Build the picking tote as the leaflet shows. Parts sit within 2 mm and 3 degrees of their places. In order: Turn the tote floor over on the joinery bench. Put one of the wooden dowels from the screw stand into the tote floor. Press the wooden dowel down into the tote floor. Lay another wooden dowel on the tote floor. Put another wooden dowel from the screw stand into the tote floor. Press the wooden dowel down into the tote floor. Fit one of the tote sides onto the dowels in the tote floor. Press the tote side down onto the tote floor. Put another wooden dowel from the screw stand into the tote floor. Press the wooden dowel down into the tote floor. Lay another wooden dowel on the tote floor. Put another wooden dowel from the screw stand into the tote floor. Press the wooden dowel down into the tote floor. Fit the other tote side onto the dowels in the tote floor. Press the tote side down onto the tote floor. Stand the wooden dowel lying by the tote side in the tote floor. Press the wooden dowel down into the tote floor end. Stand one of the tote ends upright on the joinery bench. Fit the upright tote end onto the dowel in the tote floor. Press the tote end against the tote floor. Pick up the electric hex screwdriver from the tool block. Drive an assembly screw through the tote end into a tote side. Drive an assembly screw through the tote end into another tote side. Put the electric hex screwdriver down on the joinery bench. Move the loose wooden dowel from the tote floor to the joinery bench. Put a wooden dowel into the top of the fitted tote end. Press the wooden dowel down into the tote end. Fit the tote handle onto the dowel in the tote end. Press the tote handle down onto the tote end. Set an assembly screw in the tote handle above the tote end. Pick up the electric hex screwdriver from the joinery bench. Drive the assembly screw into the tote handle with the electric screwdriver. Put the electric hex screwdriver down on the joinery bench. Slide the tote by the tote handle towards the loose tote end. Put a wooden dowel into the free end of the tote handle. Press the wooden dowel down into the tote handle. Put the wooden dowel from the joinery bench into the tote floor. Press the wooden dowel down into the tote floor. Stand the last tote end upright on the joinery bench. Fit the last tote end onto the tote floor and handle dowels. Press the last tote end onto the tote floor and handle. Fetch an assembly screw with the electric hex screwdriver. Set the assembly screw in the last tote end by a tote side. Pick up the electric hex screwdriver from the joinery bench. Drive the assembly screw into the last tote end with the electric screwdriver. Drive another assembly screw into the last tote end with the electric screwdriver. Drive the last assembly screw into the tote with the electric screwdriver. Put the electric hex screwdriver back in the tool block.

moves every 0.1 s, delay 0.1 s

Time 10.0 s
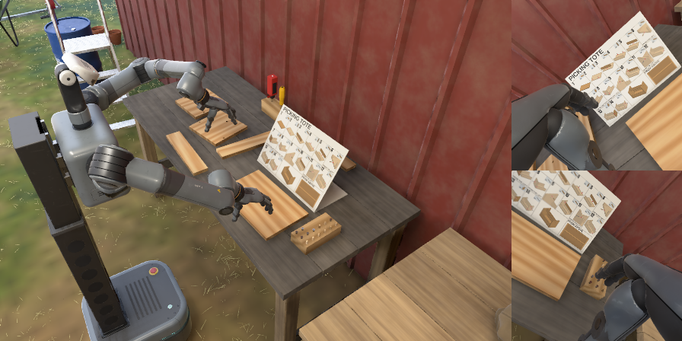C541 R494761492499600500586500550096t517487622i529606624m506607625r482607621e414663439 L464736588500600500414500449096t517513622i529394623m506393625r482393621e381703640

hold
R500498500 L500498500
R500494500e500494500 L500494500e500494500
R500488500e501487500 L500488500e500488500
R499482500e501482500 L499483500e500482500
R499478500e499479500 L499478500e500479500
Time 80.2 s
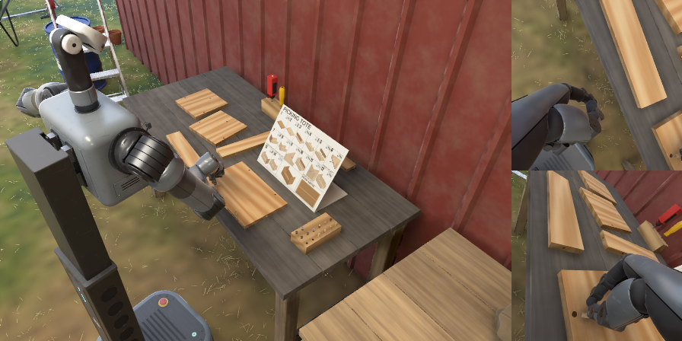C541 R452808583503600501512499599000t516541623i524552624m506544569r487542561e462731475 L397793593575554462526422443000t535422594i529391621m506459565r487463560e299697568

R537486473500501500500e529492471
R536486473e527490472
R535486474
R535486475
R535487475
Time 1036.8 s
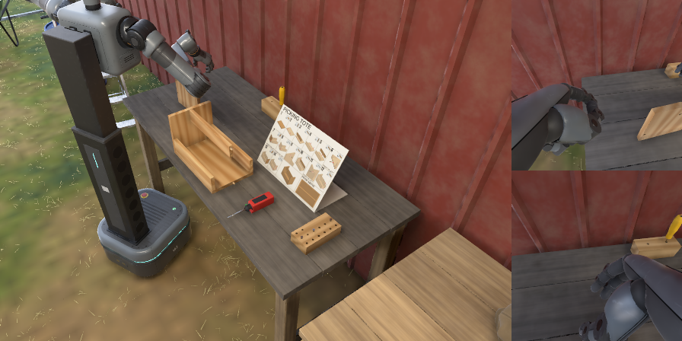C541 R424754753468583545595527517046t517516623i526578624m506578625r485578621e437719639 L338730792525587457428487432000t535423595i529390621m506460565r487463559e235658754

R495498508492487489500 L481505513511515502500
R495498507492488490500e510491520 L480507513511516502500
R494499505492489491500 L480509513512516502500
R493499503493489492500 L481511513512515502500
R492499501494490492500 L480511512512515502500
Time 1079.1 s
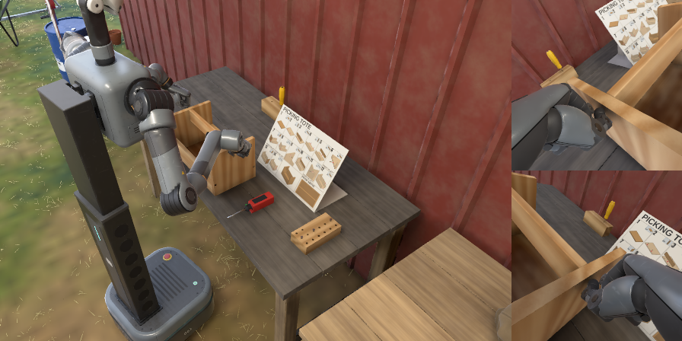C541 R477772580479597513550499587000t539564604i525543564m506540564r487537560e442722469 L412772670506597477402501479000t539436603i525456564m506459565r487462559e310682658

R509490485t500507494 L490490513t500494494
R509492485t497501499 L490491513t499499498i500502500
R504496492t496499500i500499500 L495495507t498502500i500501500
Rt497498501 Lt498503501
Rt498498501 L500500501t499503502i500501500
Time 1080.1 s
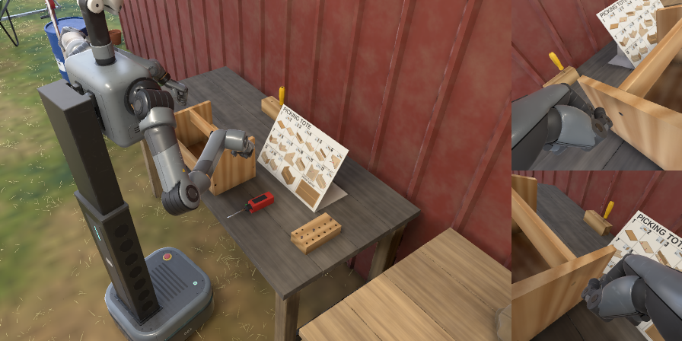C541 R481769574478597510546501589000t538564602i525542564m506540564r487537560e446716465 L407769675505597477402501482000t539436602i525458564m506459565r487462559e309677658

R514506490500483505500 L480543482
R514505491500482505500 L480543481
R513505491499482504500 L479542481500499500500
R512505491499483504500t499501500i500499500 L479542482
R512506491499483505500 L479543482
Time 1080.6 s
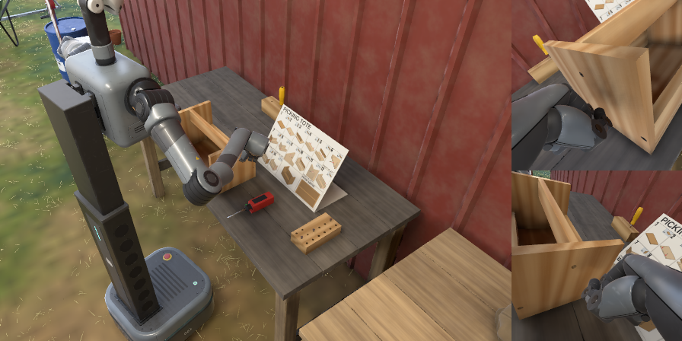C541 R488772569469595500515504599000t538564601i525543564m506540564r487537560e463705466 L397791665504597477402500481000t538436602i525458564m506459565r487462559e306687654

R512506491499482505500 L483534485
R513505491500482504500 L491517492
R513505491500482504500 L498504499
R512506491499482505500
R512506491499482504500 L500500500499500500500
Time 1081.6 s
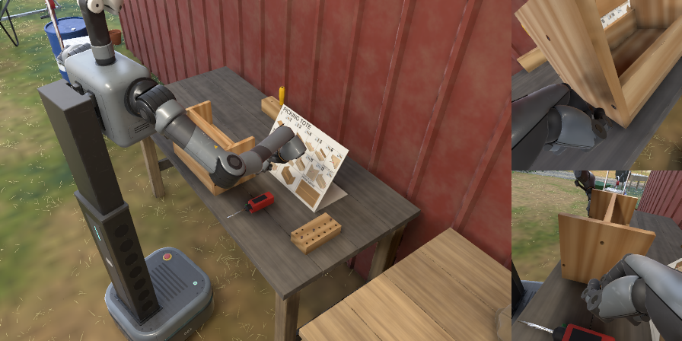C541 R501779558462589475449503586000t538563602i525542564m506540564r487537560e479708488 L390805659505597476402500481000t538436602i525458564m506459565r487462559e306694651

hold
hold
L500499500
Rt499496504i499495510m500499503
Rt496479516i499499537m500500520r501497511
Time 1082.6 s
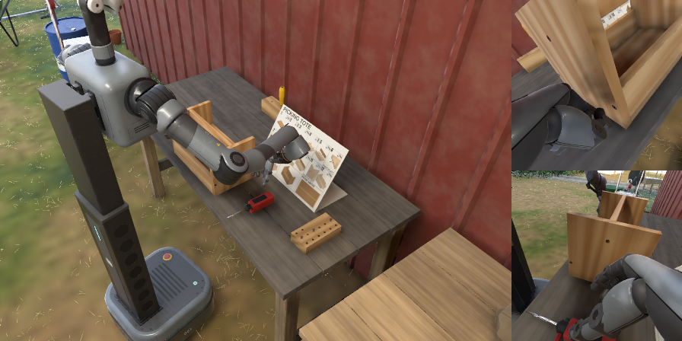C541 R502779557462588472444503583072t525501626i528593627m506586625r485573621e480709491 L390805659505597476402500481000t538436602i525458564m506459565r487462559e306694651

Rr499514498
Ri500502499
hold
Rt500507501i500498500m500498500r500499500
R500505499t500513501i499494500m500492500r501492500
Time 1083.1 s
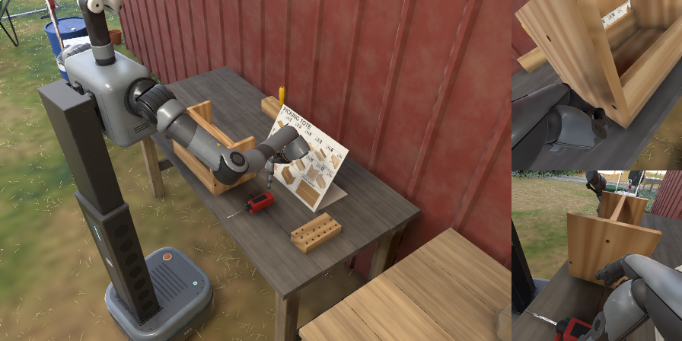C541 R502779557462588472444503583096t517488622i529604624m506607624r482607621e480709491 L390805659505597476402500481000t538436602i525458564m506459565r487462559e306694651

R500512500t500516501i499490500m500487500r501489500
R500515500t500507500i499490499m500487500r501489500
R500515500t500503500m500494500
R500515500t500514500i500496500m500497500r501493500
R499516500t500503500i500498500r500500499
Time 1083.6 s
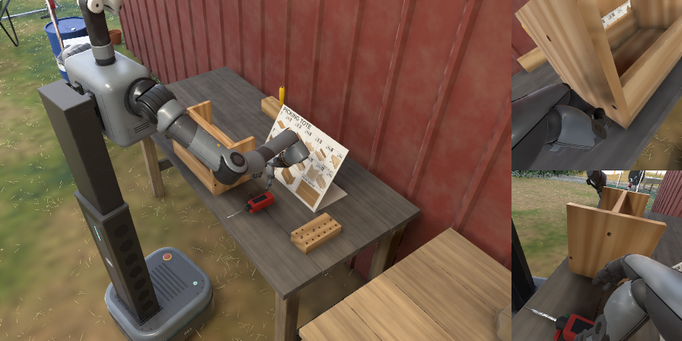C541 R502785557462588472444503583073t517503623i528591625m506593624r483594621e480711494 L390805659505597476402500481000t538436602i525458564m506459565r487462559e306694651

R499516500t500504500i500496500m500498500r500496500
R500515500t500495500i500499500m500496500
R500515500
R500515500
R500510500
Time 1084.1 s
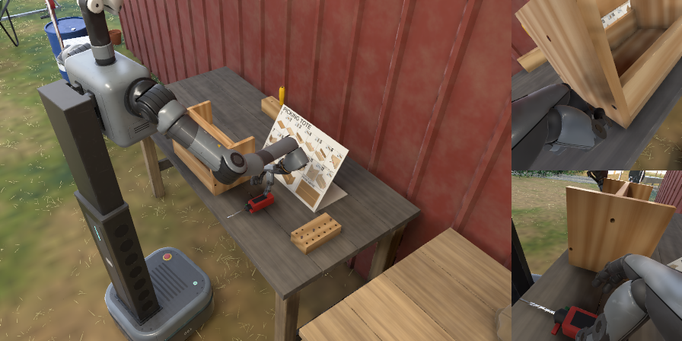C541 R502793557462588472444503583065t517506624i527588625m506589624r484589621e479714498 L390805659505597476402500481000t538436602i525458564m506459565r487462559e306694651

hold
hold
R500511499501500499500
R500522499502500499500
R499524499502500500500
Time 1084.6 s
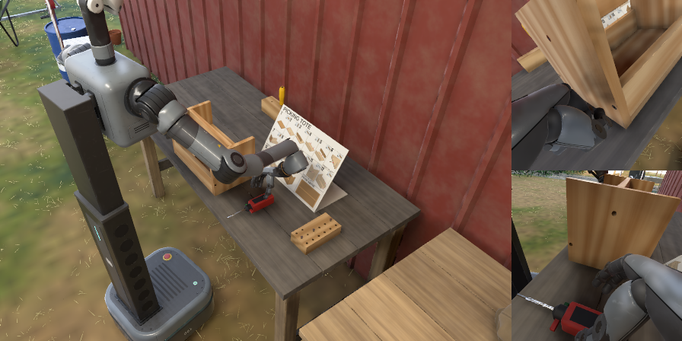C541 R502798557463589472444503583066t517505624i527588625m506588624r484588621e478716500 L390805659505597476402500481000t538436602i525458564m506459565r487462559e306694651

R499521499
R500517500
R500514500
R500512500
R499511500
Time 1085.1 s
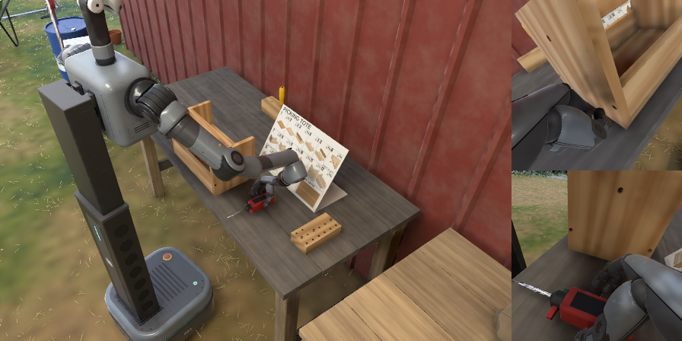C541 R502809556463589474444501583066t517505624i527588625m506588624r484588621e477719507 L390805659505597476402500481000t538436602i525458564m506459565r487462559e306694651

R500507500
hold
hold
hold
Rt500505500i500495500m500495500r500496500
hold
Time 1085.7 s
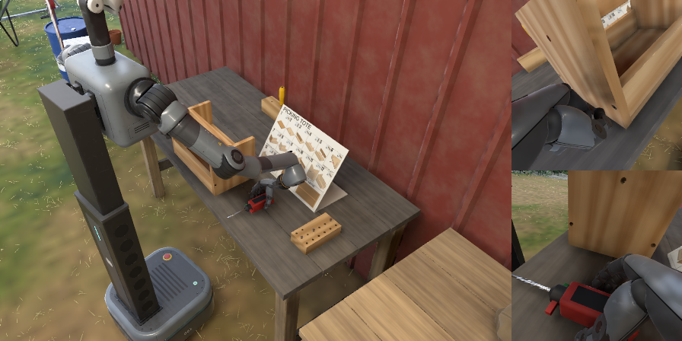C541 R502812557463589474444501583066t517505624i527588625m506588624r484588621e477720510 L390805659505597476402500481000t538436602i525458564m506459565r487462559e306694651

Rt500505500i500495500m500495500r500496500
Rt500504500i500495500m500495500r500495500
Rt500504500i500495500m500495500r500495500
Rt500504500i500495500m500495500r500495500
Rt499504500i500495500m500495500r500495500
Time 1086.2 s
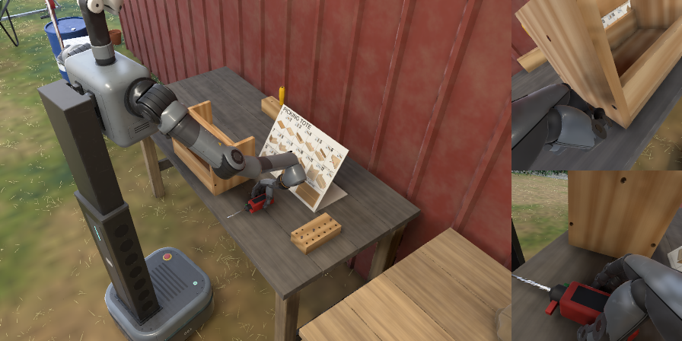C541 R502812556463589474444501583052t517512624i527580625m506580624r484581621e477720510 L390805659505597476402500481000t538436602i525458564m506459565r487462559e306694651

Rt499504500i500495500m500495500r500495500
Rt500504500i500495500m500495500r500495500
Rt500504500i500499500m500500501r500494500
Rt500504500i500501500m500501500r501494500
Rt501509499i500494499m500497499r500497499
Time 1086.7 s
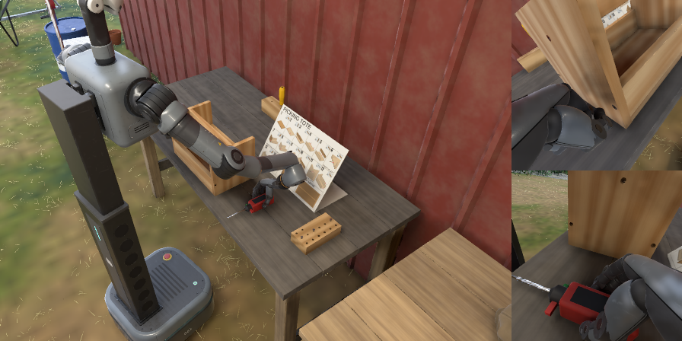C541 R502812557463589474444501583041t517517624i526574625m506575625r485574621e477720510 L390805659505597476402500481000t538436602i525458564m506459565r487462559e306694651

Rt503530492i499482496m500490497r500495499
Rt505548479i498472491m500484495r501492498
Rt507552474i497469489m500484495r501491498
Rt507553473i497468488m500483494
Rm500482494
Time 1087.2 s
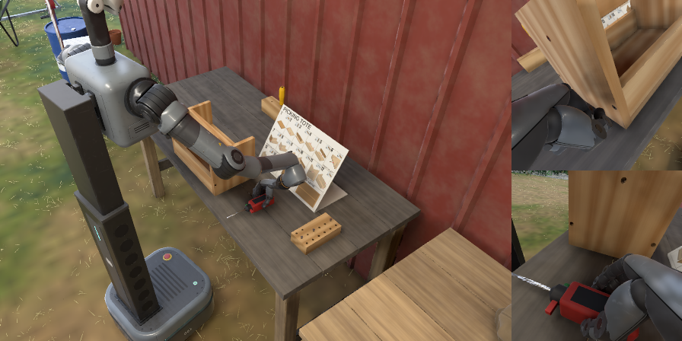C541 R502812556463589474444501583035t517521623i526572624m506573624r485572621e477720510 L390805659505597476402500481000t538436602i525458564m506459565r487462559e306694651

hold
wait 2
R500496500
R500490500
R500481500
R500473500
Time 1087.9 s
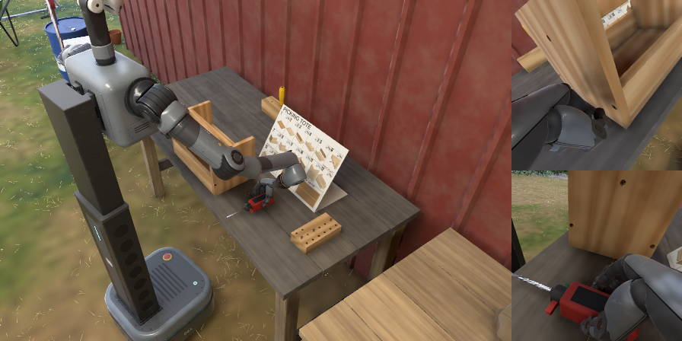C541 R502810556463589474444501583035t517521623i526572624m506573624r485572621e477720508 L390805659505597476402500481000t538436602i525458564m506459565r487462559e306694651

R500465500
R500458501e505484475
R500465500
R500483500
hold
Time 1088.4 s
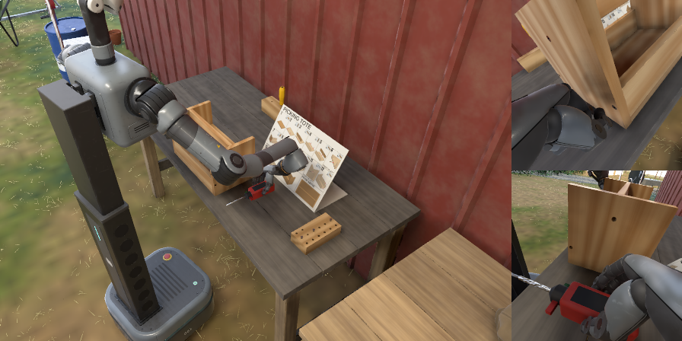C541 R502792557464589474444501583035t516521623i526572624m506573624r485572621e478714496 L390805659505597476402500481000t538436602i525458564m506459565r487462559e306694651

hold
hold
hold
R506489493500504493500
R513479486500507486500
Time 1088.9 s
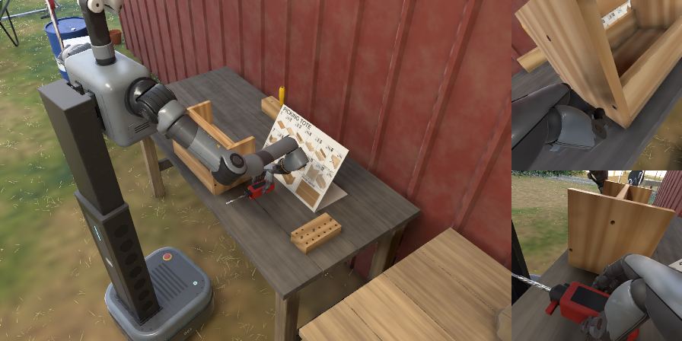C541 R502792557463589474444501583035t516521623i526572624m506573624r485572621e479713496 L390805659505597476402500481000t538436602i525458564m506459565r487462559e306694651

R516474483500509483500
R515475483500509483500
R515475484500509484500
R515476485499509484500
R515476486499509483500
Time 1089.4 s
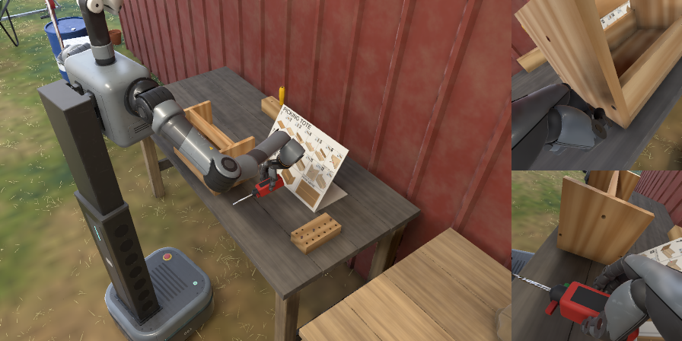C541 R511780548487597478460515590035t517521623i526573624m506573624r485572621e475702476 L390805659505597476402500481000t538436602i525458564m506459565r487462559e306694652

R514477486500509483500
R514479485500509484500
R515481484499509484500
R515482485499509484500
R515484486499509484500
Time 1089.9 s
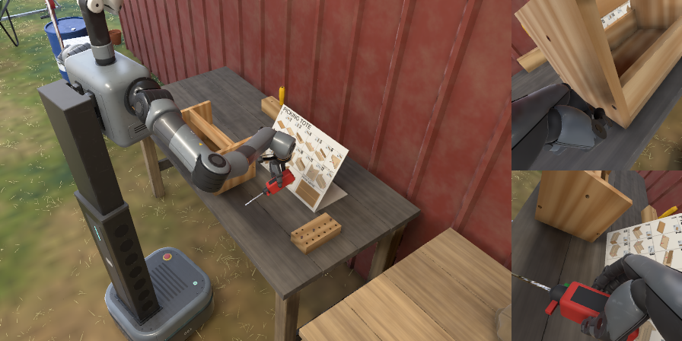C541 R520768540514596477484525595035t517521623i526573625m506573624r485572621e469689463 L390805659505597476402500481000t538436602i525458564m506459565r487462559e306694651

R515486486499509483500
R515488485499509483500
R515490485499509483500
R515492485499509483500
R515494485500508483500
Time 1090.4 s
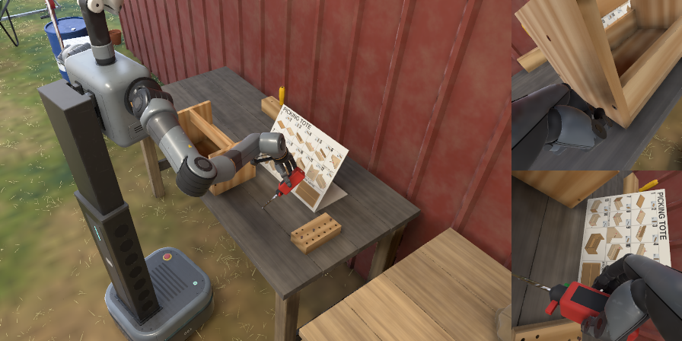C541 R530761532538588471509528596035t517521623i526573625m506573624r485572621e459687456 L390805659505597476402500481000t538436602i525458564m506459565r487462559e306694651

R515496485499509483500
R516498485499509483500
R516499486499509483500
R516500486499509483500
R516501486499509483500
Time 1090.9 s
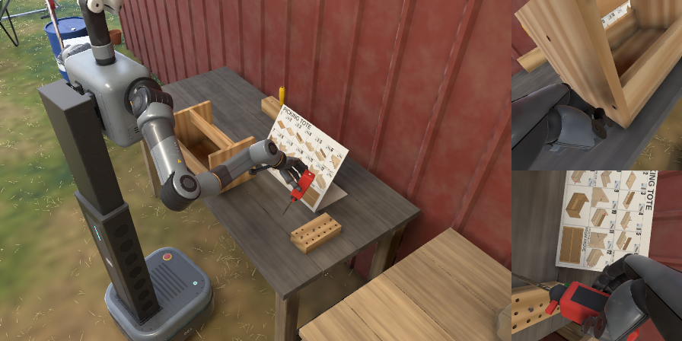C541 R540759523558572462534521592035t517521623i526573625m506573624r485572621e447701455 L390805659505597476402500481000t538436602i525458564m506459565r487462559e306694651

R516501486499509483500
R516501486499509483500
R516501486499509483500
R515501487499508484500
R509501493499505490500
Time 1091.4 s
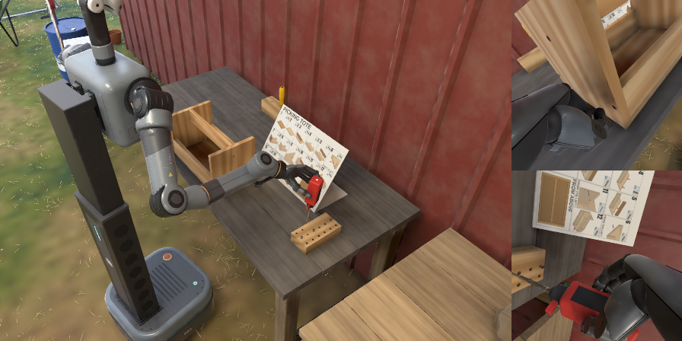C541 R549759515570551450554508584035t517521623i526573624m506573624r485572621e434720466 L390805659505597476402500481000t538436602i525458564m506459565r487462559e306694651

hold
hold
hold
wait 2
R499498500
hold
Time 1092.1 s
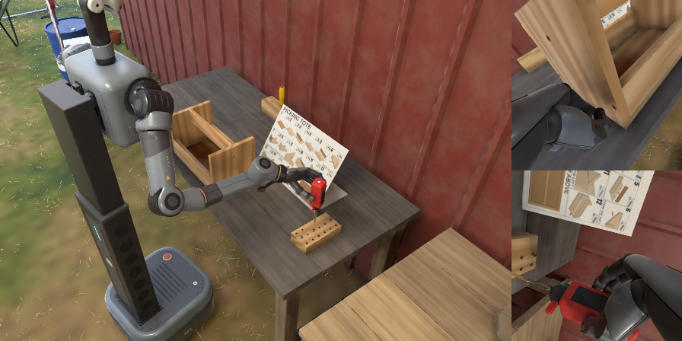C541 R552759513572545447558504581035t517521623i526573624m506573624r485572621e431725471 L390805659505597476402500481000t538436602i525458564m506459565r487462559e306694651

hold
hold
R499502500
R499506500
R499507500
R498507500499500499500
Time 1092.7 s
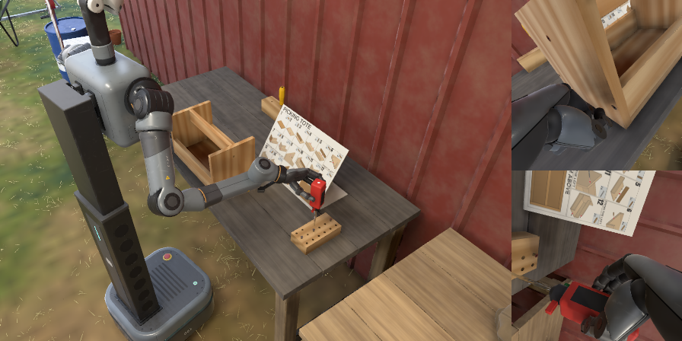C541 R552761513572545447558504581035t517521623i526573624m506573624r485572621e431726471 L390805659505597476402500481000t538436602i525458564m506459565r487462559e306694651

R498507500
R498506500
R499503500
hold
R500499500
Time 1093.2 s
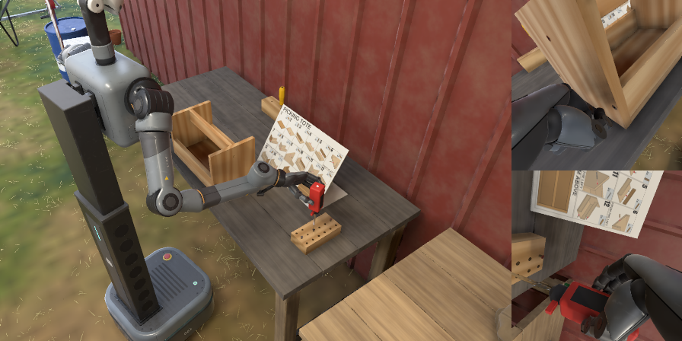C541 R551764513572544446558504581035t517521623i526573624m506573624r485572621e429727473 L390805659505597476402500481000t538436602i525458564m506459565r487462559e306694651

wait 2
R499500500
R499501500
R500502500
R500501501
R499502501
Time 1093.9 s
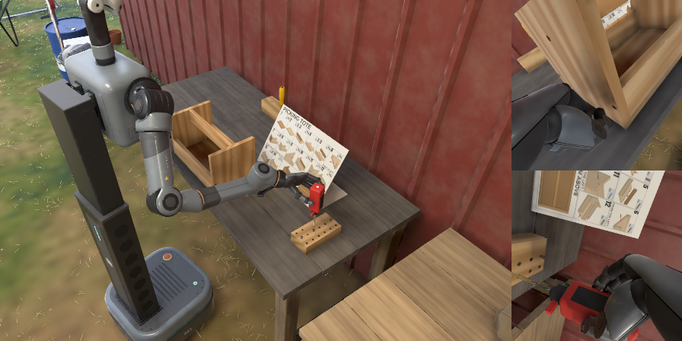C541 R551765513572544447558504581035t517521623i526573624m506573624r485572621e429728474 L390805659505597476402500481000t538436602i525458564m506459565r487462559e306694651

R499502500
hold
hold
R499500500
hold
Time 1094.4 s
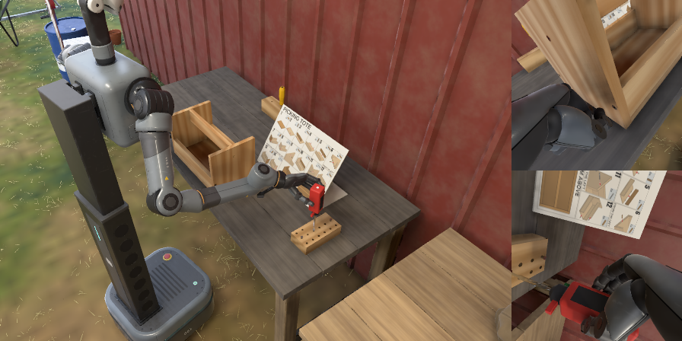C541 R551766513572544447558504581035t517521623i526573624m506573624r485572621e429728474 L390805659505597476402500481000t538436602i525458564m506459565r487462559e306694651

hold
R500500500
R500502500
hold
R499500500
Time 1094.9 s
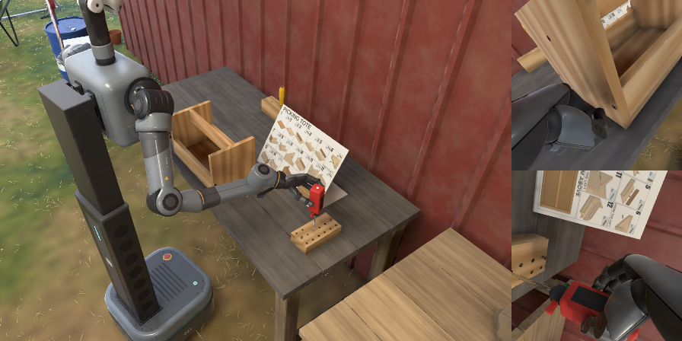C541 R551767513572544446558504581035t517521623i526573624m506573624r485572621e429728475 L390805659505597476402500481000t538436602i525458564m506459565r487462559e306694651

R499494500
R500488500
R500485500
R499483500
R499481501
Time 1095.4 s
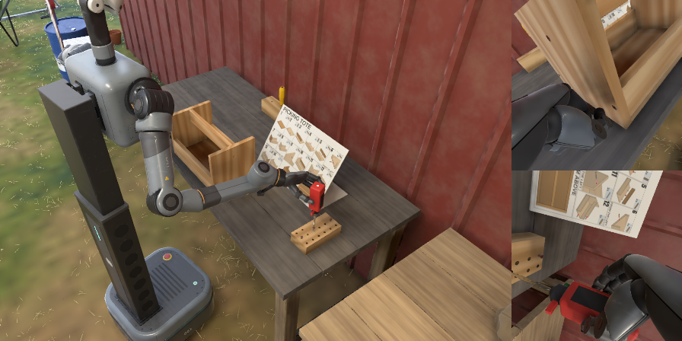C541 R551763513572544447558504581035t517521623i526573624m506573624r485572621e429727473 L391805659505597476402500481000t538436602i525458564m506459565r487462559e306694651

R500479501
R500478500
R500479500
R499486500
hold
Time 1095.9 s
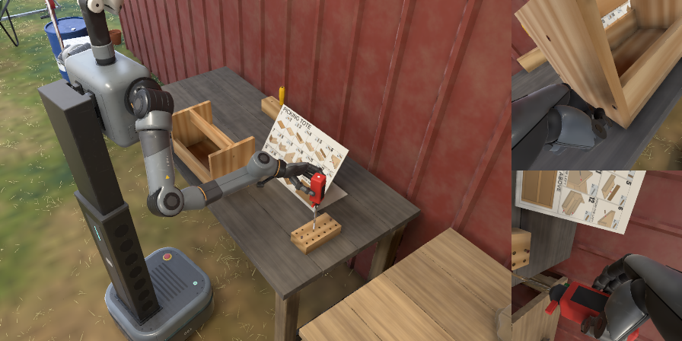C541 R551752513572544447558504581035t517521623i526573624m506573624r485572621e432722468 L390805659505597476402500481000t538436602i525458564m506459565r487462559e306694651

hold
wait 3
R500499500
hold
hold
R491490520
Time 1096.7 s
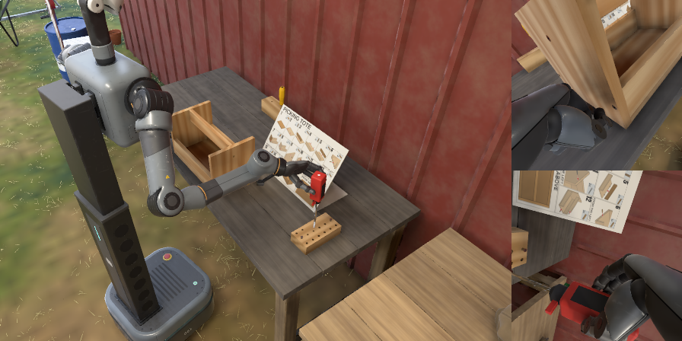C541 R551751513572544446558504581035t517521623i526573624m506573624r485572621e432722468 L390805659505597476402500481000t538436602i525458564m506459565r487462559e306694651

R483480540e509505506
R480475548
R480476547500499500500
R480480548
R481486547 L500500500
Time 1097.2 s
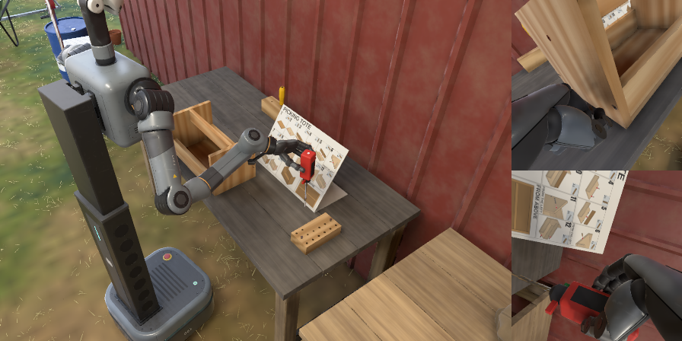C541 R542741534573544447557504582035t517521623i526573624m506573624r485572621e436726472 L390805659505597476402500481000t538436602i525458564m506459565r487462559e306694651

R481492547
R481498547500499500500
R480505548
R480509548
R480512548500499500500
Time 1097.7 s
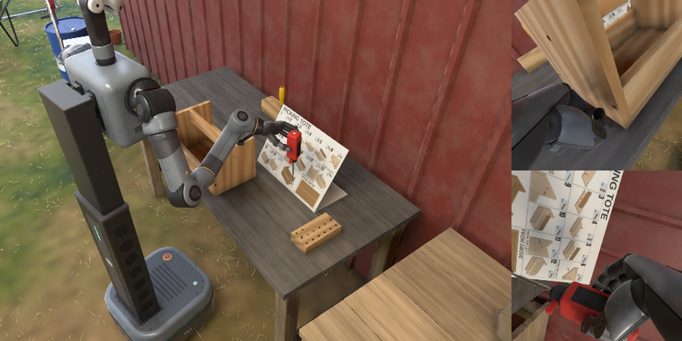C541 R531740560573544448557504582035t517521623i526573624m506573624r485572621e442734488 L391805659505597476402500481000t538436602i525458564m506459565r487462559e306694652

R481512545
R488507528e504504518
hold
hold
hold
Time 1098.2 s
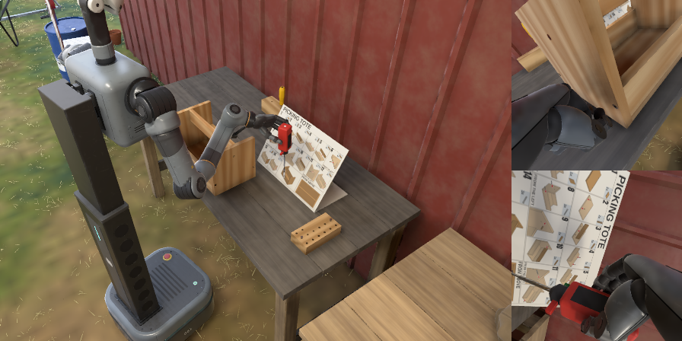C541 R525744576574544448556504583035t517521623i526573624m506573624r485572621e444737501 L390805660505597476402500481000t538436602i525458564m506459565r487462559e306694652

hold
hold
R493508492506501506500
R487517483511502512500
R485519478513503513500
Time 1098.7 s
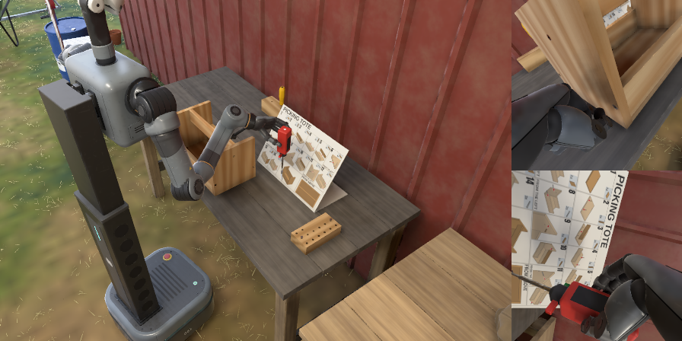C541 R523748573570552450556503583035t517521623i526573624m506573624r485572621e442738499 L391806660505597476402500481000t538436602i525458564m506459565r487462559e306694652

R485518477513504513500
R486520478513504513500
R486520479513503513500
R486520479513503514500
R486520479513503514500
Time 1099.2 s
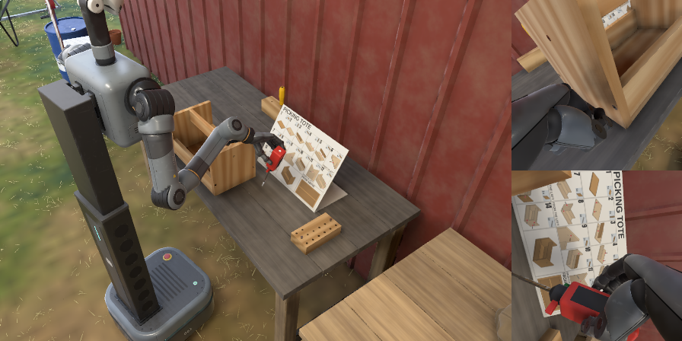C541 R515760561550578463561498579035t517521623i526573624m506573624r485572621e428737489 L391805659505597476402500481000t538436602i525458564m506459565r487462559e306694652

R486520478512503513500
R486520477512504513500
R486520478513504513500
R487520479513503513500
R487521478513503513500
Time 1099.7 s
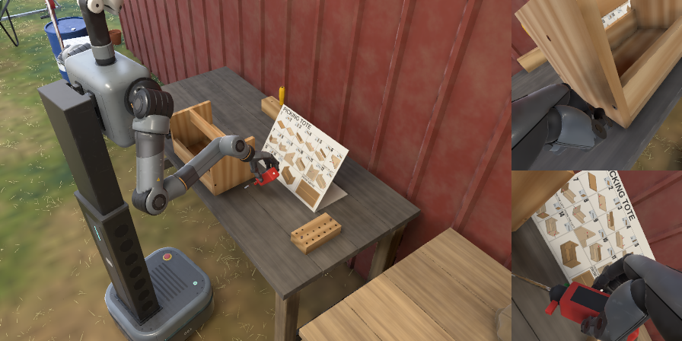C541 R507772550526595482567496574035t517521623i526573624m506573624r485572621e416732480 L390805659505597476402500481000t538436602i525458564m506459565r487462559e306694652

R487521477513503513500
R486522477513503514500
R486522477513504514500
R486522477513504514500
R486522478513503513500
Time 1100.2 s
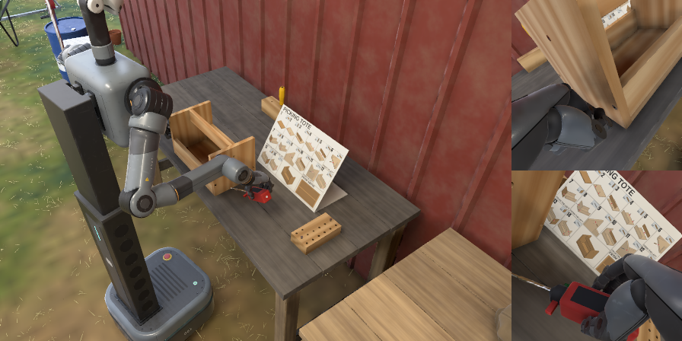C541 R498785539500600505573496568035t517521623i526573625m506573624r485572621e410724470 L390805659505597476402500481000t538436602i525458564m506459565r487462559e306694652

R486522478513503513500
R486522478513503514500
R487522478513503514500t509552473
R488521479512503513500
R492512487507503508500
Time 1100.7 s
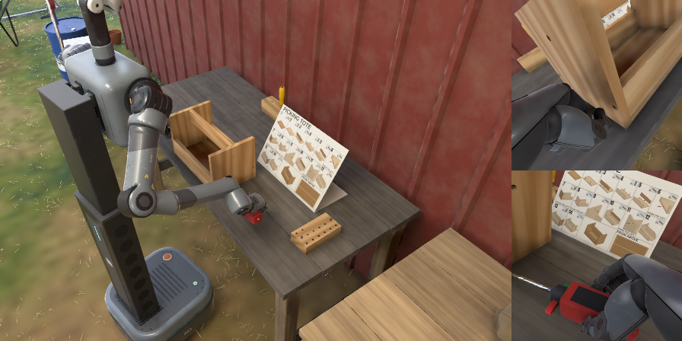C541 R490797527476593529577499564035t517521624i526573625m506572624r485572621e414713459 L390805659505597476402500481000t538436602i525458564m506459565r487462559e306694652

R497503496
R499499501501500501500
R499498501
hold
R499500500
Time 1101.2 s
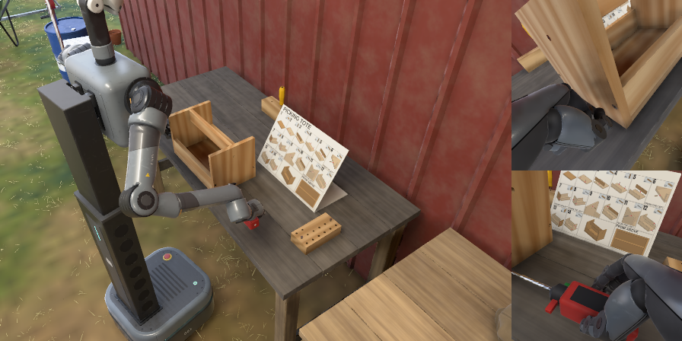C541 R489799525472590534578500563035t518521624i526573625m506572624r485571621e416712457 L390805659505597476402500481000t538436602i525458564m506459565r487462559e306694652

R498503504502499502500 L502501497
R496506509504497503500 L504502496
R496507511504497503500 L505503495501500500500
R496507510504498503500 L506502496
R497504506503498502500t506552473 L505503495
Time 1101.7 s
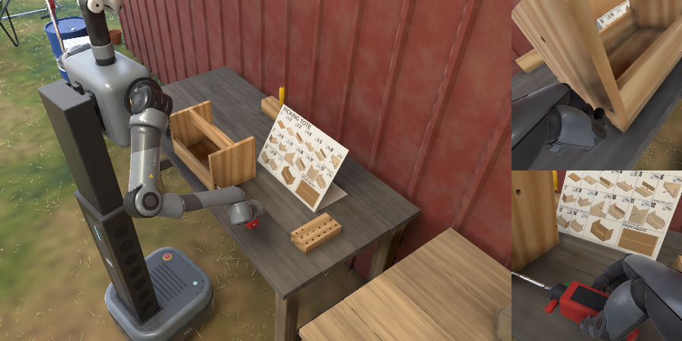C541 R487802530467586538576500565035t518521624i526573625m506572624r485571621e419715459 L393806657505597476402500481000t538436602i525458564m506459565r487462559e305698649

L504502496
R498499502 L503501497
R496499504 Lt499499500
R495499506 Lt499498500
R496499506
